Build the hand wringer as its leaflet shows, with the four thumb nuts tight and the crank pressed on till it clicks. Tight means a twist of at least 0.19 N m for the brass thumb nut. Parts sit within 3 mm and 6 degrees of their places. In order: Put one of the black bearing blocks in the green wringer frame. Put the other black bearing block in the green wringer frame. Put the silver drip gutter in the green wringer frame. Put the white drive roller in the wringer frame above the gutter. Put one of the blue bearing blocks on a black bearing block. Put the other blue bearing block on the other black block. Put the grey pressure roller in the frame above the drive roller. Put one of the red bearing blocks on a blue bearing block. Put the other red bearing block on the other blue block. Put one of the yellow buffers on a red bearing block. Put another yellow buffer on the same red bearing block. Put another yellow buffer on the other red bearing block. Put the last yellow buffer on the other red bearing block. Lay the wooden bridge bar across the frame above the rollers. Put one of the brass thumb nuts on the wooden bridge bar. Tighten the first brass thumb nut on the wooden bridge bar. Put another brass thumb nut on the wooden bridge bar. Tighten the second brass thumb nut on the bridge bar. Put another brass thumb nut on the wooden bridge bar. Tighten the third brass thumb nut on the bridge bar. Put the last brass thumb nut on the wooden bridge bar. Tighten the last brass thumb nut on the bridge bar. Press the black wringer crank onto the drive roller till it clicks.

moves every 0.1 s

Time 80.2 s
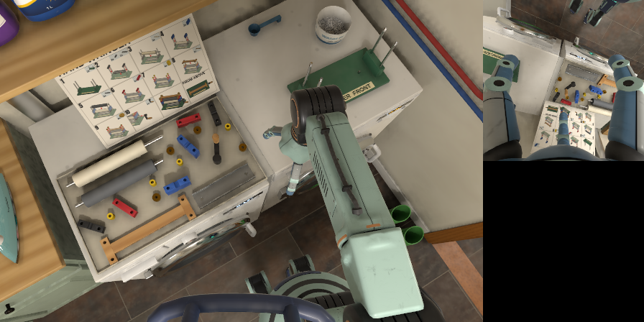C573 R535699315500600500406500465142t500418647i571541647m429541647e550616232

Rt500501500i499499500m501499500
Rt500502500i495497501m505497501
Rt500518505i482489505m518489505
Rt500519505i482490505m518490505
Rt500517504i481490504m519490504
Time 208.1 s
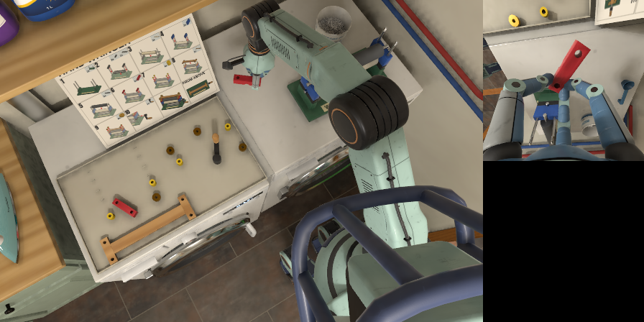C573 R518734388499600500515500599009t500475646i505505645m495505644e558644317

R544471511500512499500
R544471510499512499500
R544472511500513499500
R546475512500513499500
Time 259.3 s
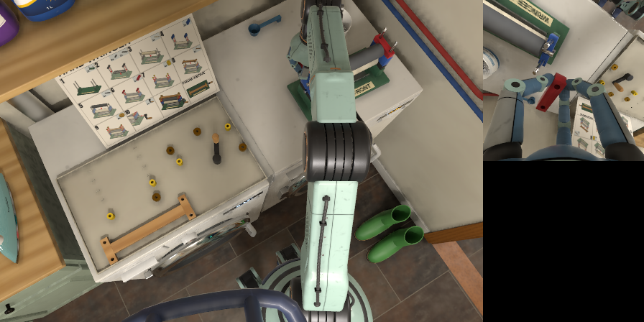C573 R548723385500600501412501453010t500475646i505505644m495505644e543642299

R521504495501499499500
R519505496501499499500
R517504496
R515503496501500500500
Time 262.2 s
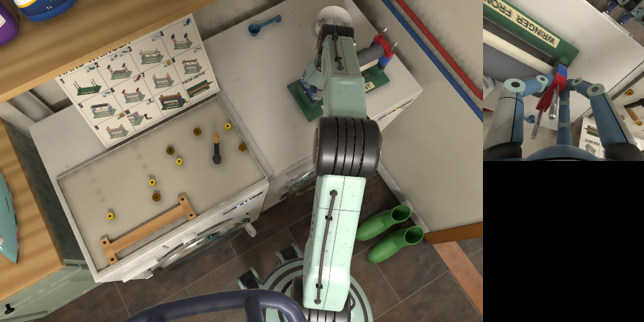C573 R560745382502600504412503452010t500475646i505505644m495505644e548645302

Rt500485499i507502502m493502502
Rt500487498
Rt500486499
Rt500493501i505502502m496502502
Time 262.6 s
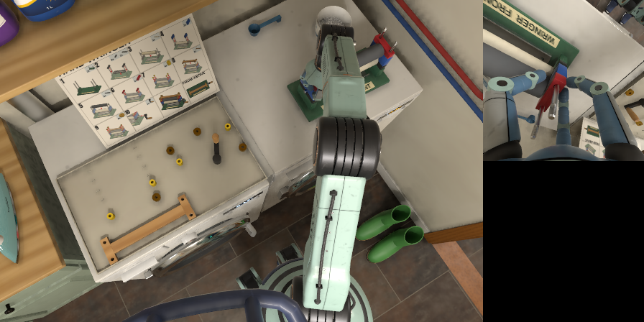C573 R560745382502600504412503452026t500461644i511507646m489506646e548645302

Rt500499501i502500501m498500501
Rt500503501m500500501
Rt500503501i499499500
hold
hold
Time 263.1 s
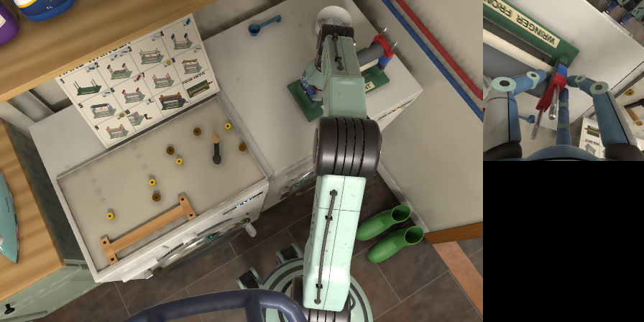C573 R560745382502600504412503452028t500461646i512507647m488507647e548645302

hold
R499485499i499500499
R498470499
R498461499
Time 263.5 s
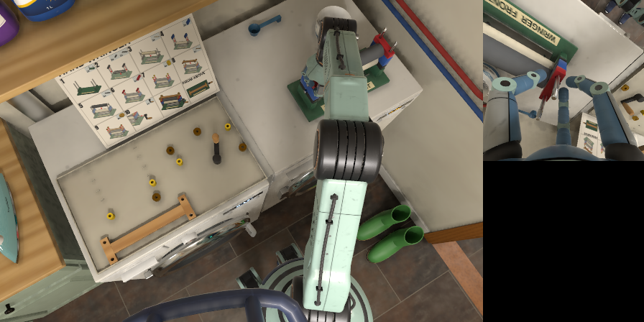C573 R559739382502600504412503452027t500461646i511507646m488507647e547643300

R499462499
R500475500
Rt500499501
hold
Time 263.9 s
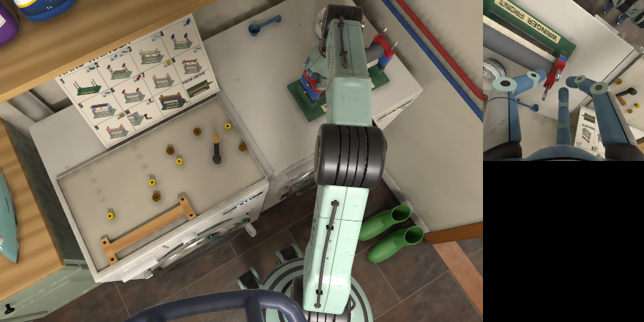C573 R559728382502600504412503452028t500461647i511507646m488507647e547640297

hold
R486498491t500506500i509505501m491505500
R472495483t500513500
R461493476500499500500t500513499
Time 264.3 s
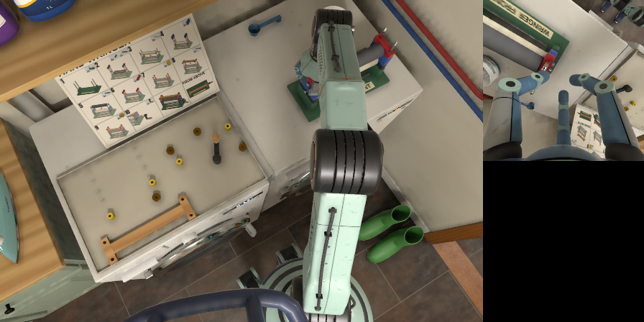C573 R551727377502600504413504452032t500469647i518511647m482511647e545637293

R456493474499499501500t500501499i502501499m499501499
R454493473499499501500t500501499i494497497m506496497
R454493473t500502500i499499499m501499499
R454495473499499500500t500509498i494497497m505497497
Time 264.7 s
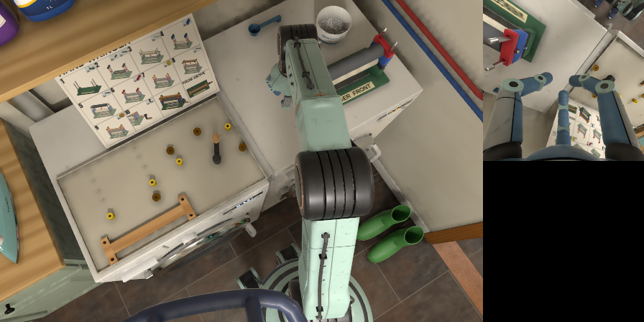C573 R531724365501600504413503450027t500473646i516510645m484509645e537631283

R454498472t500513496i489493494m511494494
R453503473499499501500t500513495i486492492m515492492
R454506473499499501500t500498502i508505503m492504503
R455510473499499501500t500493504i513508506m487507506
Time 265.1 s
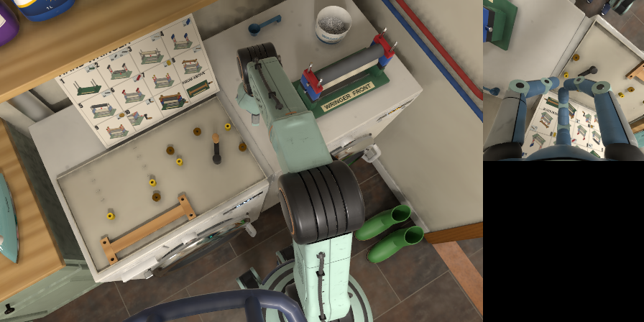C573 R511726353501600503414503449014t500481644i512507643m488507643e532627275

R455513474499499501500
R456515474499499500500
R456515474499499500500i502501501
R456515474499499501500
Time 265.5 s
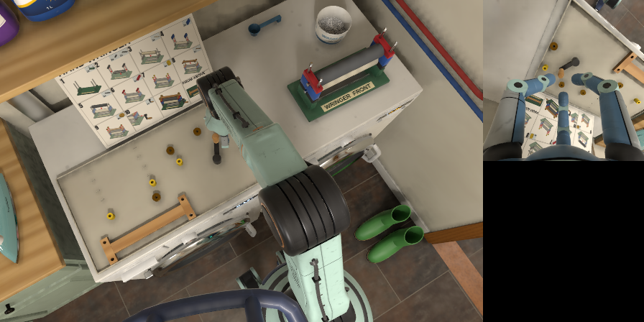C573 R492732342502600502415503448030t500477646i520512646m480511646e526627273

R456515474
R455515474499499501500
R455515474499498501500
R456515474
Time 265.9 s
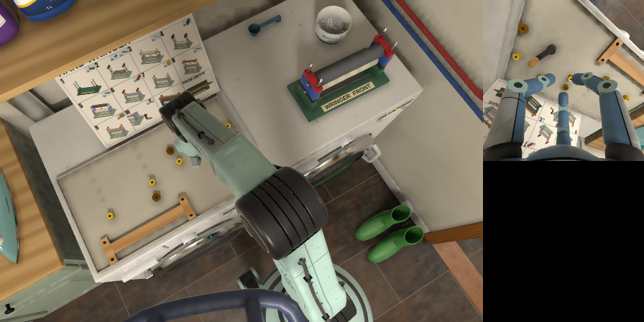C573 R472739330501600502416502446030t500477646i520512647m480511646e518629272

R456515474
R455515474500499501500
R455515474
R455515474499499501500
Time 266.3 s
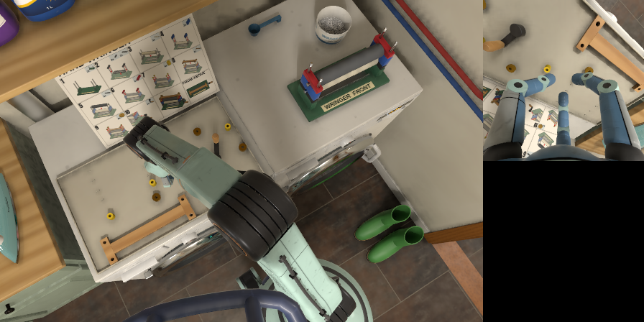C573 R453745319501600502416502445030t500477646i520512647m480511646e508633272

R455515474
R456515474499499501500
R456514474
R456515474500498501500
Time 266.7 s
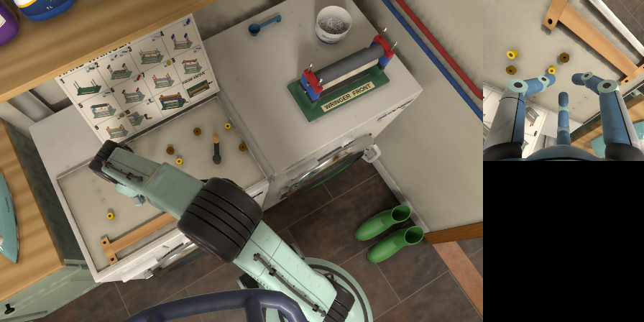C573 R435751309501600501417501444030t500477646i520512647m480511646e496639271

R456515474
R456515474499499501500
R457515475
R461515477500499501500
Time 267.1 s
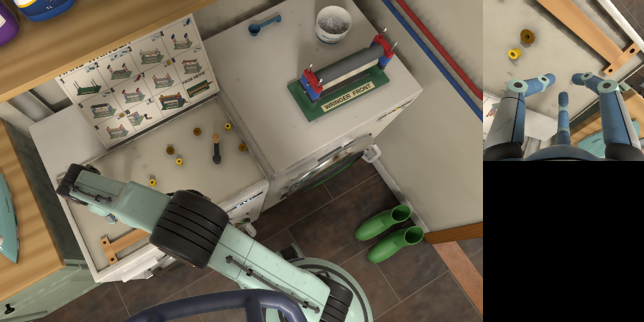C573 R414758296501600500418501443030t500477646i520512647m480511646e484649268

R467514481500499501500
R477514487
R486513492
R494508496
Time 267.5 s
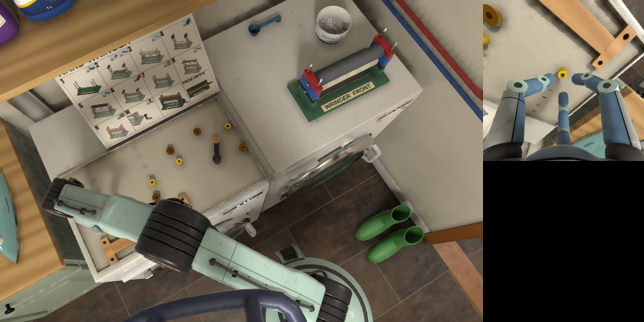C573 R405764291500600500418500442030t500477646i520512647m480511646e476656266

hold
R500500500
hold
hold
R503509503
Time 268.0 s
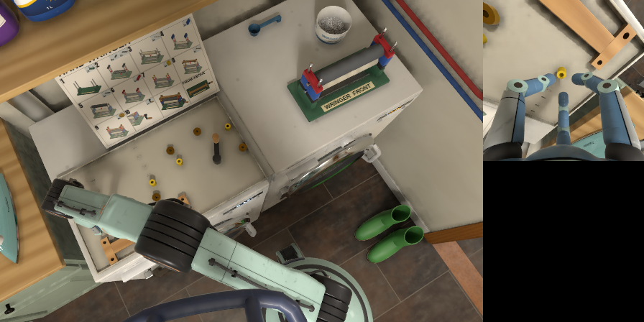C573 R405764291500600500418500442030t500477646i520512647m480511646e476657266

R505518505500499500500
R504521504
R501519502
R500515500
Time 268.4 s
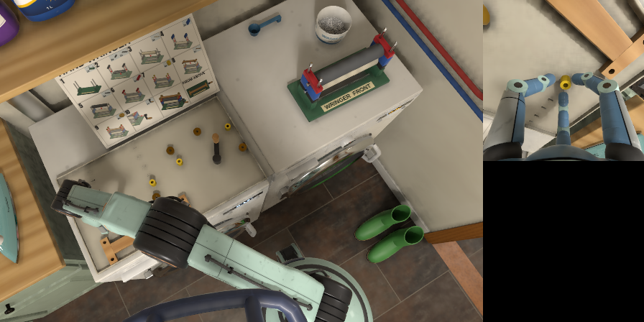C573 R406773292500600500419500441030t500477646i520512647m480511646e474660268

R500511500
R500506500500500500500
hold
hold
hold
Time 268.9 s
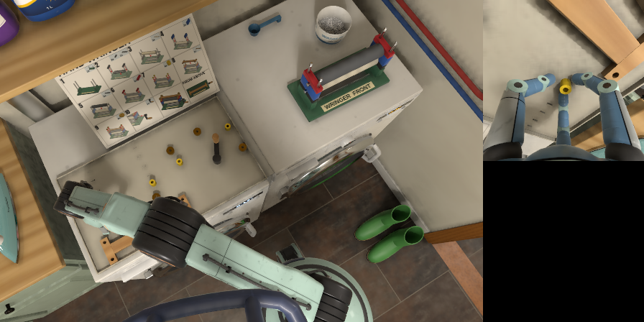C573 R406776292500600500419500441030t500477646i520512647m480511646e473662268

Rt500512500i490494500m510495500
hold
Rt500506500i495497500m505497500
Rt500502498i495497497m505497497
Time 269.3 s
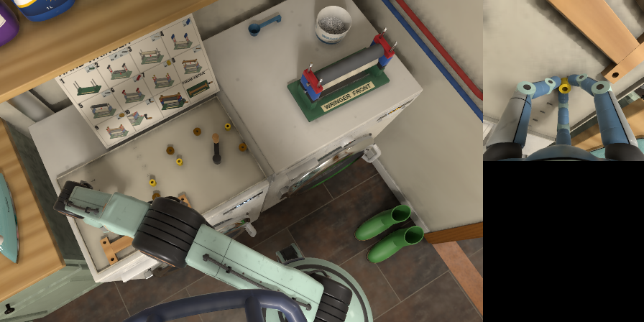C573 R406775292500600500419500441016t500486647i515508648m485508647e473662268

Rt500504496i490495493m510495494
Rt500508495i486493492m514493492
R504493503m513494493
R512481507
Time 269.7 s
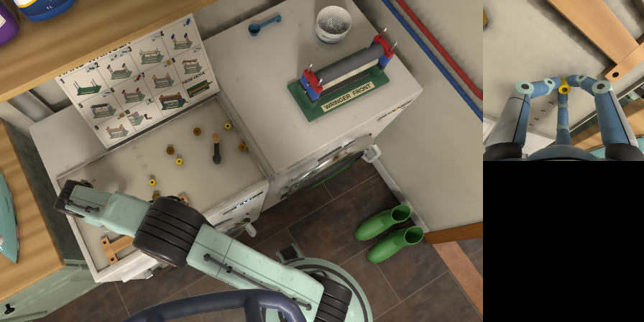C573 R407775293500600500419500441013t500487645i514507646m486507646e474661268

R524475514
R536478521
R543482525500499499500
R545485527
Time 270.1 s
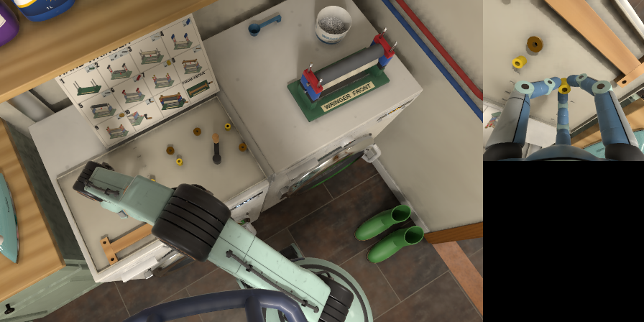C573 R423764302500600500419500441013t500487645i514507646m486507646e484650271

R545486527500499499500
R546486527500498499500
R545486527
R545487528
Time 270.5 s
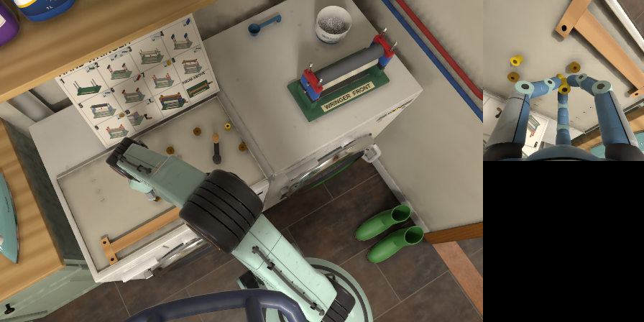C573 R441759313500600500421500439013t500487645i514507646m486507646e497641274

R546487527500499499500
R545486527
R545486527500499499500
R545487527
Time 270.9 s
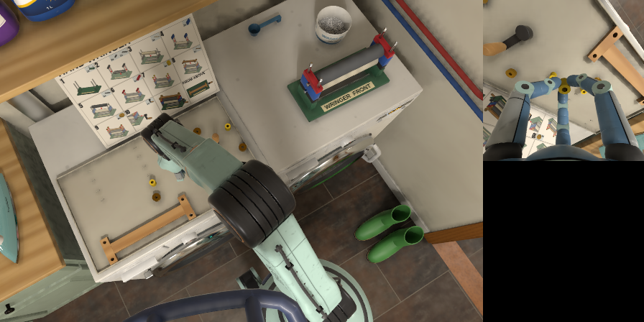C573 R463752326500600500421500438013t500487645i514507646m486507646e508635276

R546486527500499500500
R545486527
R546487527500499499500
R545487527
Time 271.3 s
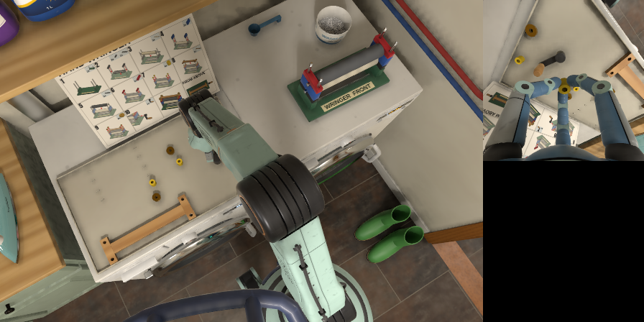C573 R483746338500600499422499437013t500487645i514507646m486507646e518632278

R545486527501499499500
R546486528
R546486528500499499500t500506497i487495493m513495493
R545486527500498499500
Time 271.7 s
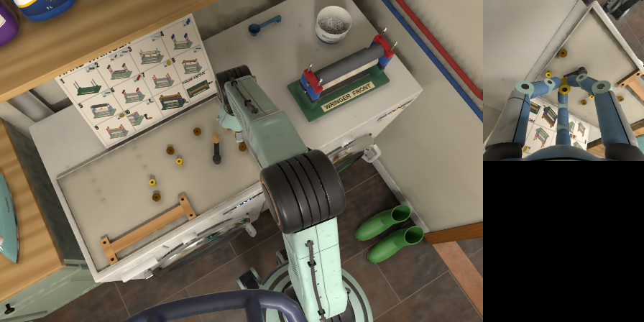C573 R503740350500600500423500436013t500487645i514507646m486507646e526631280

R545487527
R545487527
R545487527501499499500
R546486528
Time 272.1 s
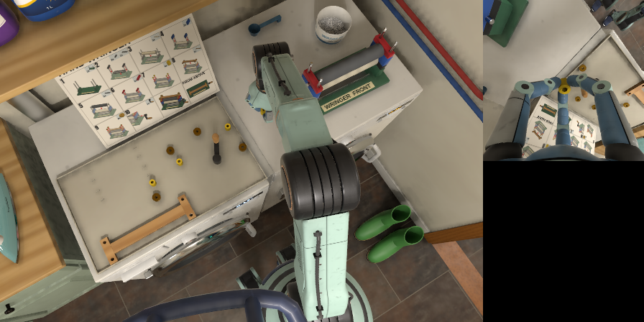C573 R521735361500600500424500435013t500487645i514507646m486507646e533632284

R546486528500499499500
R545487527
R545487527500499500500
R545486527
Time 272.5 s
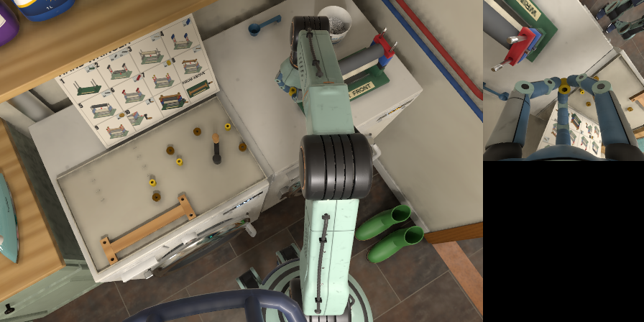C573 R543728374500600500425500433013t500487645i514507646m486507646e540636291

R542487526501499499500
R538490523501499499500
R531494518
R522499513i486496493
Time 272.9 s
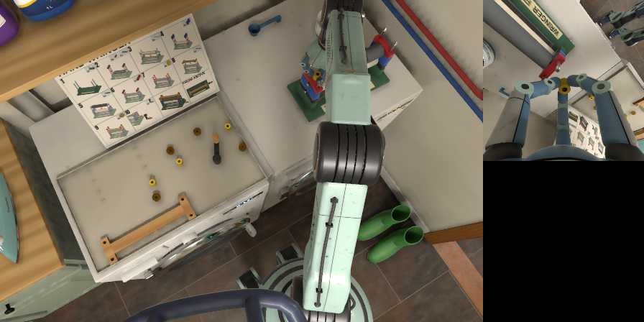C573 R559724383500600500426500433013t500487645i514507646m486507646e547642298

R513502508
hold
hold
hold
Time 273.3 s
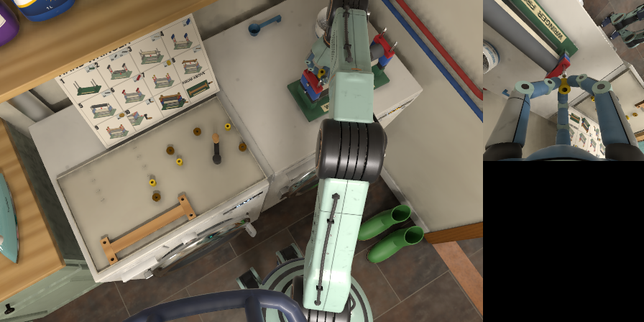C573 R561725384501600500426501433013t500487645i514507646m486507646e549643300

hold
R500500501
hold
R500500500
hold
R502501499499500501500
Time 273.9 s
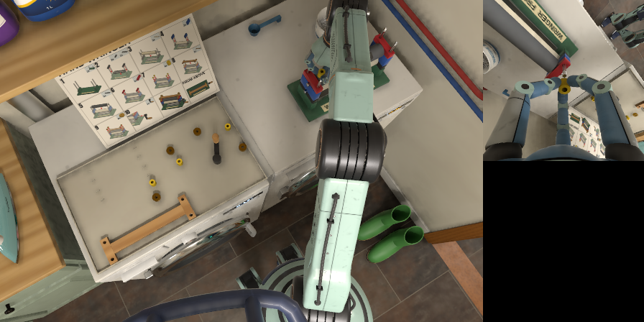C573 R561725385501600500426501433013t500487645i514507646m486507646e548643300

R506502499498499504500
R508504499497499504500
R506505499498500503500
R502504499i487495494m514496493
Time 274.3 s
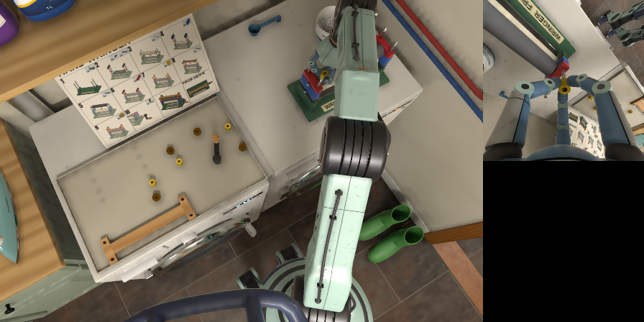C573 R563726384496600497427495432013t500487645i514507646m486507646e551645302

R499504500
R498503501
R499503501
R499503500
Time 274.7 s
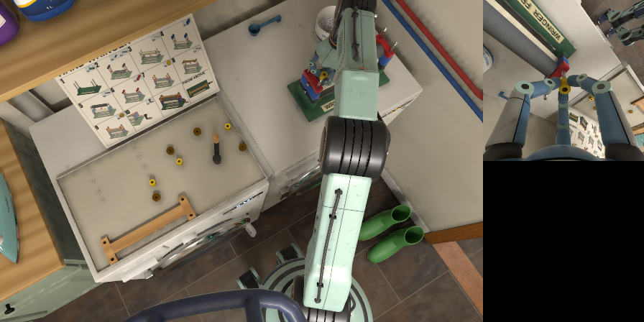C573 R563727384496600497426495432013t500487645i514507646m487507646e551646302

R500504500
R500506500
R500509500
R500512500499500500500
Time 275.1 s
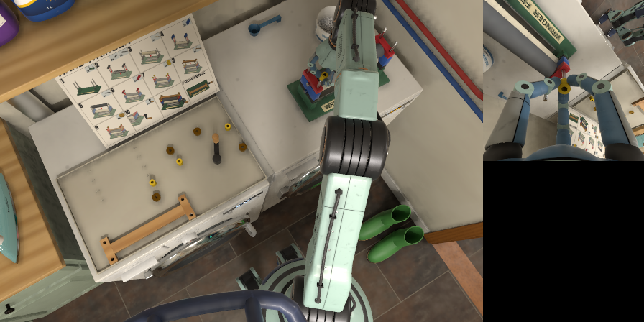C573 R563729384496600498426495432012t500487645i515506646m488506644e551646302

R500515500i485496493m511496495
R499515500t500508496i486495493m510495496
hold
Rt500506497m513494494
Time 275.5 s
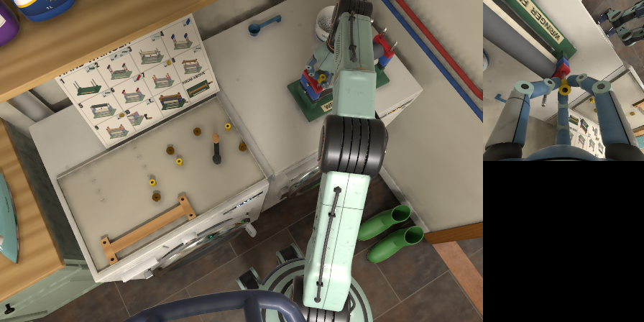C573 R562732384496600497427494432012t500487644i514507646m487507645e551647303

hold
Rt500505498i487493493m515493492
R502503500
R504504500
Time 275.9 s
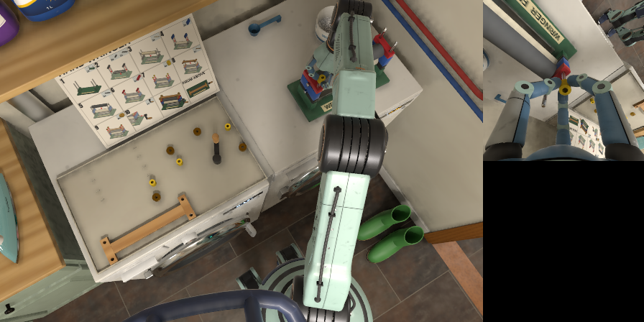C573 R562732384496600497427495432012t500488644i514507646m487506645e551647303

R505504501m514494493
R503504501
R502503501t500503499
R501502500m515493491
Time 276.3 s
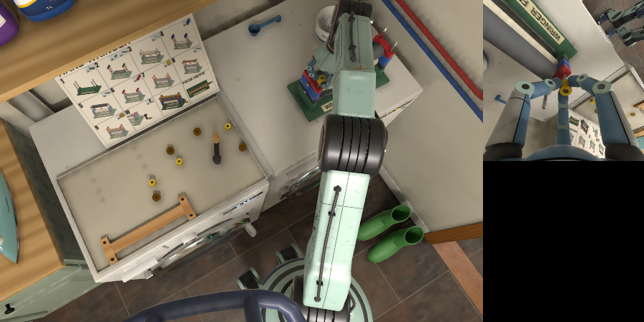C573 R563733385496600497427494432012t500489644i514508646m486507646e551648304

R500502499m516493490
R501501499m517493490
R502501498m516494491
R503501498
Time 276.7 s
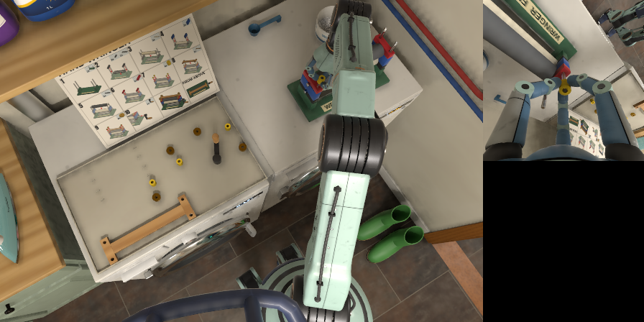C573 R562733384496600497427495432012t500488645i514507646m487506645e551647303

R504501498i487494494
R505501499
R505501500
R504501501
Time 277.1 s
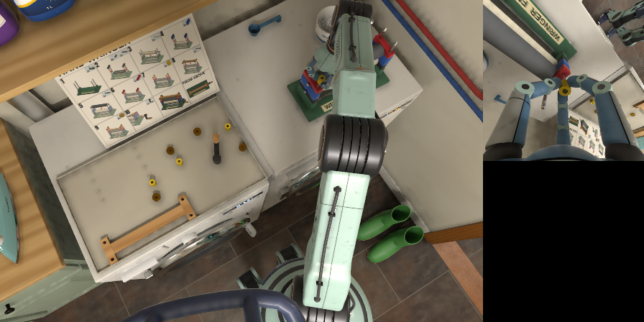C573 R563733384496600497427495432012t500488644i513508646m486506645e551647303

Rt499502499i489493494
R502502500t499502500m517494491
Rt499502500
Rt499502499i488493494
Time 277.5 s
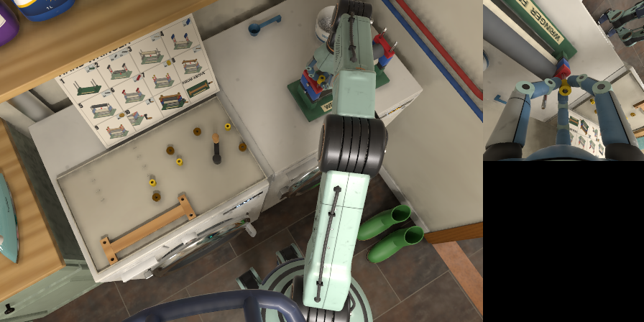C573 R563733384496600497427495432013t500488645i514507646m486507645e551647304

Rt499502499
Rt499502499
Rt499502499i488494494
Rt499503499
R504502500t499503499
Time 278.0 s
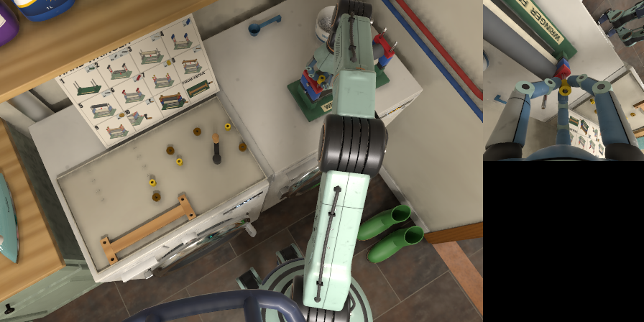C573 R563733384496600497427495432013t500488645i514508646m486507645e551647304

R504502501t499503499
R503502502t499502499
R501502501t499502500i489493495
R501502500t499502500
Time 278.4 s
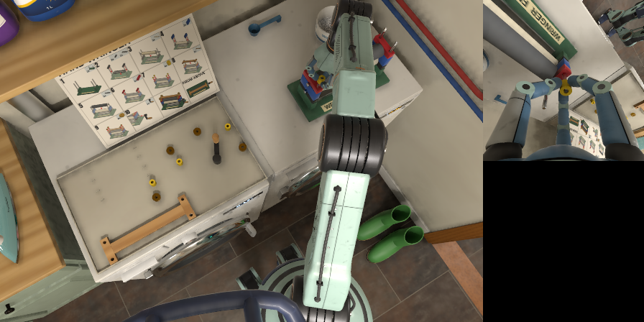C573 R563733385496600497427495432012t500488645i514508646m487508645e551648304

R501502499t499502499i488494494m517492490
R501502498t499502499i487494494
R502502498t499503498
R503502498t499503499i488495495m516494491
